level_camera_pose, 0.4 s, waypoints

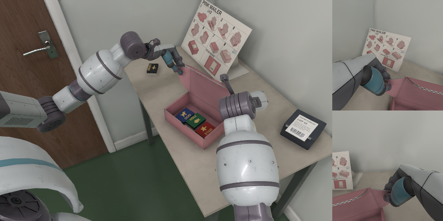R 228 678 651, -18 80 58, 97 4 25, 0, tips 21 47 153, 31 62 154, 6 68 155. L 13 679 888, 55 80 -23, -35 -3 -94, 0, tips 20 -48 153, 30 -63 154, 6 -70 155. Base. Camera 864, -5 72 69, 100 7 0
R557669413482580558597504525000t500500500i500500500m500500500 L503670472555580477465497406000t500500500i500500500m500500500 B500500500

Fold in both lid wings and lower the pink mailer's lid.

R553670412502581559600503492000t502509497i499494497m499495498 L503670468559581497497498400000t502491497i499506497m501504498
